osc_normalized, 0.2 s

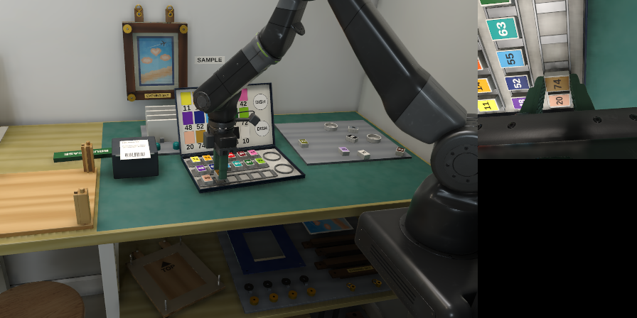R 476 366 837, 0 0 -100, -99 -11 0, 33. Base. Camera -512 598 1382, 86 -25 -45, -25 -97 5

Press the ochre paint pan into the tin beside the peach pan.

[-0.002, -0.002, -0.044, 0.000, 0.000, 0.000, 0.99, 0.000, 0.000, 0.000]
